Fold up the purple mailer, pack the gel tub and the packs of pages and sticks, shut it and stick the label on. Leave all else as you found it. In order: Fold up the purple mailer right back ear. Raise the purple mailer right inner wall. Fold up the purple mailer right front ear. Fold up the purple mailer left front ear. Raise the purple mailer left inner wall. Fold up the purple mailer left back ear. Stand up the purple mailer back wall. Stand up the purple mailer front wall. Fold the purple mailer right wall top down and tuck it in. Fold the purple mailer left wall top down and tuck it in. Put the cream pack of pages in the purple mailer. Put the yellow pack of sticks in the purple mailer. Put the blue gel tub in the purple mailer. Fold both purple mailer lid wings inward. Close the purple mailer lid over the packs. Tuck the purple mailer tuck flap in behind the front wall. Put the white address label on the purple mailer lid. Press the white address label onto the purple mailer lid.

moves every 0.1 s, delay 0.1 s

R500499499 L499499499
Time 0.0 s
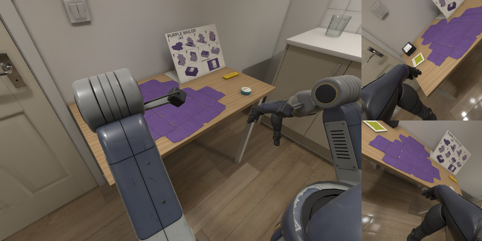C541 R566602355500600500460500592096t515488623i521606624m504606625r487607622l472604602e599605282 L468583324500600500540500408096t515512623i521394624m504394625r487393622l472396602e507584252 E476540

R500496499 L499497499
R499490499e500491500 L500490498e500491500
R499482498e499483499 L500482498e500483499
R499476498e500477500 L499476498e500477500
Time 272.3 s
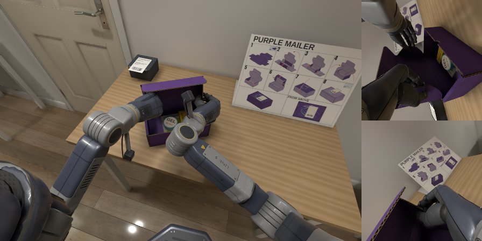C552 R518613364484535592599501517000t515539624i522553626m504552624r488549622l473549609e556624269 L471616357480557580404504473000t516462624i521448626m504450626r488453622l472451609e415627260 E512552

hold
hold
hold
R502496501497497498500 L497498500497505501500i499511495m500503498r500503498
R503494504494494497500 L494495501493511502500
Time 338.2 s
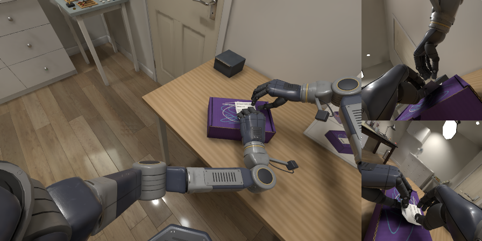C552 R567620362460589522422455544013t515533624i521561625m504560626r487562622l473563609e604598266 L561626350508553585495585447000t516457624i521446625m504447625r488451621l473449609e476618291 E512552

R485515509501501501500
R494517503
R498515500
R499510499
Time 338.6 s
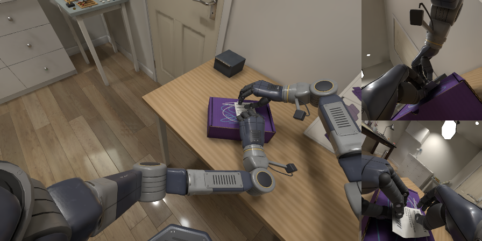C552 R560626367459588523423453544013t515533624i521561625m504560626r487562622l473563609e600600271 L561627349508553585495585447000t516457624i521446625m504447625r488450621l473449609e476619291 E512552

Rt499498501
hold
Rt499494502
Rt499493502
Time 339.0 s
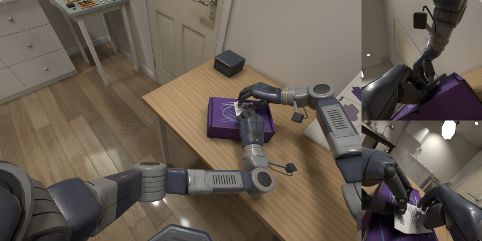C552 R560628367459588524424453544008t516537623i521561625m504560626r487562622l473563609e599601271 L561628350508553585495585447000t516458624i521447624m504447626r488450621l473449609e476619291 E512552

Rt499492502
Rt498491503
Rt498490503 L498499500
hold
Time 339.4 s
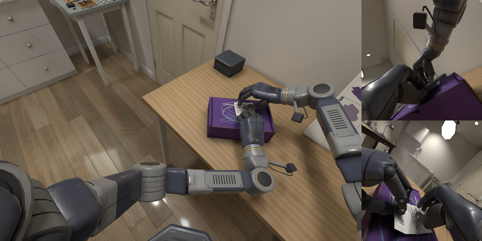C552 R560628367459588524424453544008t516537623i521561625m504560626r487562622l473563609e599601271 L561627350508553585495585447000t516458624i521447624m504447626r488450621l473449609e476619291 E512552

Rt498489502
Rt498488502
hold
Rt498487502 Lt500493498i499505498m500502499
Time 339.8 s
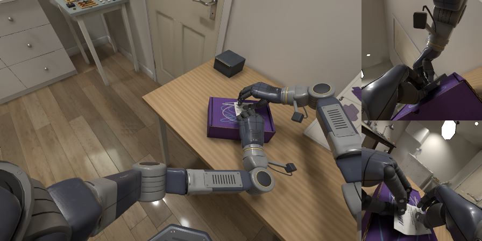C552 R560628368459588524424453544009t516536624i521561625m504560626r487562622l473563609e599600271 L560627350508553585495585447000t516458624i521447624m504447626r488450621l473449609e476619291 E512552

Rt498487502 L499498500t500498500i500501500m500501500
Rt498486502 L499496500t500501500i500499500m500499500r500499500l500499500
L499492501t500502500i500498500m500498500r500497500l500497500
Rt497486502 L499490502t500504500i500496500m500496500r500496500l500496500
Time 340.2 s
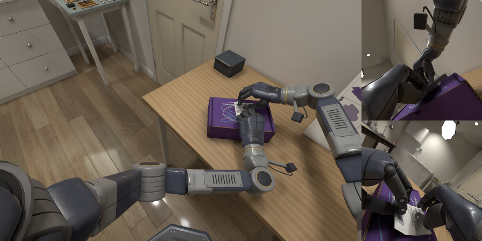C552 R560628368459588524424453544010t515535624i521561625m504560626r487562622l473563609e599600271 L560627350508553585495585447000t515459625i521446625m504446626r488450621l473448609e476619291 E512552

Rt497485502 L500489502t500507500i500494500m500494500r500492500l500494500e500496506
L500490501t500516499i500486500m500487499r500489500l500485500
Rt497485503 L500492500t500525498i500479501m500483500r500479501l500477500
Rt497485503 L500495498t499529497i500479501m500481500r500477501l499482501
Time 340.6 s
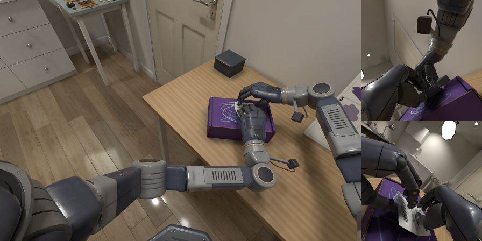C552 R560627367459588524424453544011t515534623i521561625m504560626r487562622l473563609e599600271 L560623351508553584495585447015t516469625i521438625m504438625r488441620l473440609e476618293 E512552

Rt497485503 L500496497t499523496i500489500m500487500l500487500
R499506499 L500497496t499515497i500496500l500492499
Rt495486502 Lt501508498
Lt500504499
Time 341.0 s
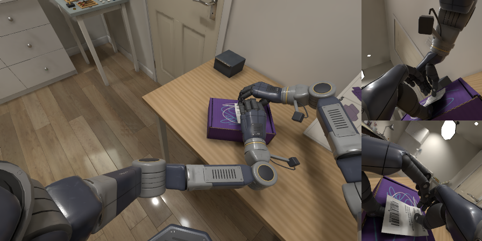C552 R560627367459588524424453544013t517532625i521561625m504560626r487562622l473563609e599600271 L560621352508552585495585448061t516496622i521419625m504419625r488419621l472418610e476617293 E512552

Rt494487502 Lt499501500
Rt493487502 Lt499498500
Lt499497500
Rt493486501 Lt500494502
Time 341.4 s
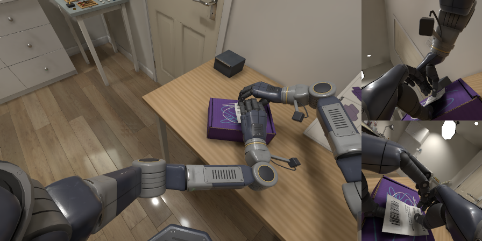C552 R560627368459588523424453544013t516533625i521561625m504560626r487562622l473563609e599600271 L561621351508552585495585448062t515495622i521419626m504419625r488419621l472416609e476617294 E512552

Rt494486501 Lt500494502
Lt500495502
hold
L498499493
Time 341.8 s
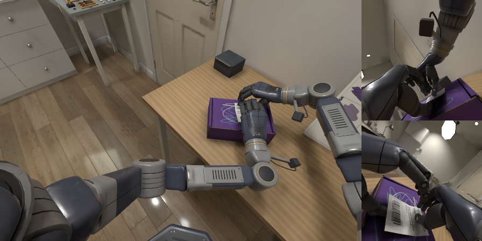C552 R560627368459588523424453544013t515533624i521561625m504560626r487562622l473563609e599600271 L561621351508553585495585447056t515490624i521419626m504419625r488419621l472416609e476617294 E512552

L497498483t500499500
R499502497 L497494472
R498495494 L496487464
R498494488 L485483465498502501500e488508493
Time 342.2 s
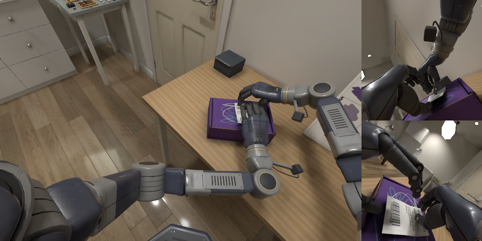C552 R560627367459588523423453544014t514532624i521561625m504560626r487562622l473563609e600600271 L560620344509553585495585447054t515488624i521419626m504419625r488419621l472416609e475619291 E512552

R498498482t498492501 L469482472495505502500e469515493
R497504484t501498501 L454484484493507502500e454521486
R497511490t503500501 L447486494492508502500e447522475
R497507492t505500501 L445488500491508502500e448521461
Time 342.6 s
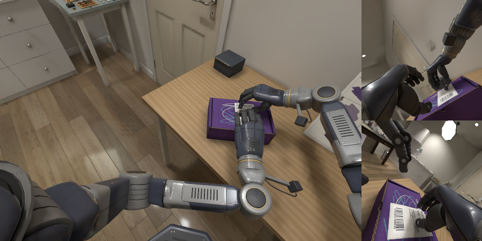C552 R559626362459588524423453544021t508525625i521561625m504560626r487562622l473563609e601603265 L548613332513559580489581442054t515488624i521419626m504419625r488419621l472416609e462626286 E512552

R495498488t507499501e504501492 L445489501490508502500e456519443
R495495482t509499501e506503487 L446489500490509502500e470515424
R497496477t506501500 L447487499491509502500
R498503480t502505499 L453487499494507501500
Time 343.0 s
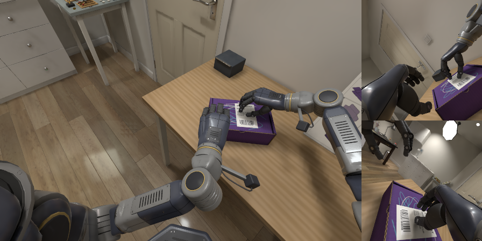C552 R559626356460589523423453544018t514527626i521561625m504560626r487562622l473563609e603604260 L525609331521571567478570433054t515488624i521419626m504419625r488419621l472416609e444634261 E512552

R499510489 L464490500496505501500
R499505496t499504499 L478496501497503501500
R499491498
R501480497 L497500501
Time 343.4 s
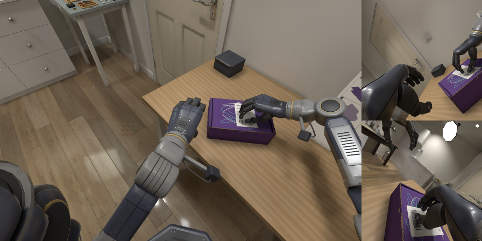C552 R558628352459588524423453544012t515533625i521561625m504560626r487562622l473563609e602608256 L510605332525576560471565430054t515488624i521419626m504419625r488419621l472416609e446633241 E512552

R506475495
R517478490500500499500e512489496
R531482486499501498500e514488490 L500500498
R539484484498501498500e513488488
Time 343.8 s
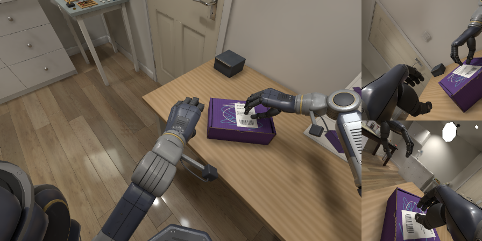C552 R564618348461589523423454544012t515533625i521561625m504560626r487562622l473563609e607603253 L509605332525576559471564429054t515488624i521419626m504419625r488419621l472416609e446633240 E512552

R541484483499501498500e513488489
R540485484499501498500e512488489
R539485484498501498500e511487491
R533487486e510487493
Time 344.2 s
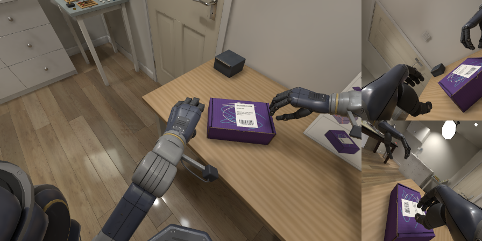C552 R580612342463590523423457546012t515533625i521561625m504560626r487562622l473563609e611600249 L509605332525577559471564429054t515488624i521419626m504419625r488419621l472416609e446633240 E512552

R524490490499501498500
R513494494
R504498497
R500499499
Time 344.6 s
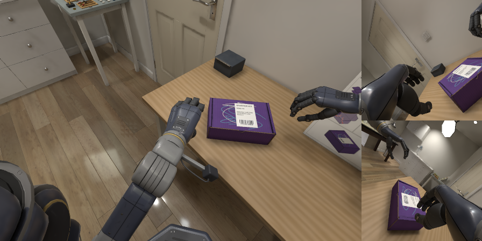C552 R591608337465591522422459548012t515533625i521561625m504560626r487562622l473563609e614595246 L509605332525576559471564429054t515488624i521419626m504419625r488419621l472416609e446633240 E512552

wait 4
R498499499
hold
hold
R499499498
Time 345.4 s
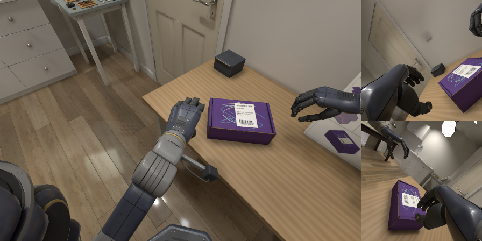C552 R591608337465591521422459548012t515533625i521561625m504560626r487562622l473563609e615595246 L509605332525576559471564429054t515488624i521419626m504419625r488419621l472416609e446633240 E512552

R499493493500501500500t500491500i500509500m500509500r500508500l500509500
R499486486500503500500t500483500i500517500m500513500r500517500l501513500
R500483483500504500500t500481500i500519500m500518500l500515500
R500483483500504500500i500512500m500513500r500512500l500510500
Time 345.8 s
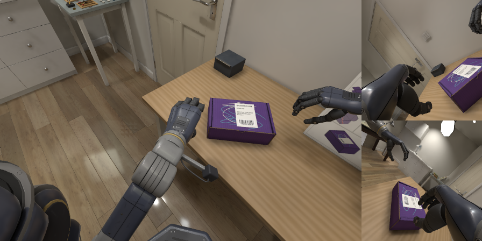C552 R591604333466591522424459550036t515521625i521573626m504571626r487574622l473574609e615596243 L509605332525577559471564429054t515488624i521419626m504419625r488419621l472416609e446633240 E512552

R500484484500504500500l500507500
R500487487500503500500l500504500
R499492492
hold
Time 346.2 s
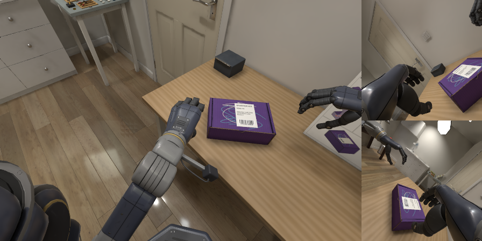C552 R592598328467591524426459554054t515512625i521581626m504581626r487582622l473583609e616596238 L509605332525576559471564429054t515488624i521419626m504419625r488419621l472416609e446633240 E512552

hold
hold
hold
hold
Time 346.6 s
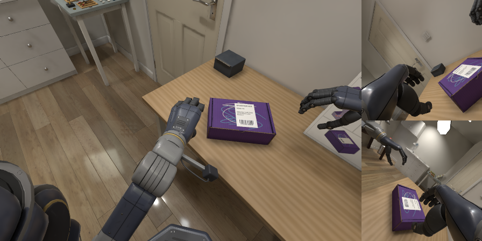C552 R592598327467591524426459554054t515512625i521581626m504581626r487582622l473584609e616596237 L509605332525577559471564429054t515488624i521419626m504419625r488419621l472416609e446633240 E512552

hold
hold
hold
hold
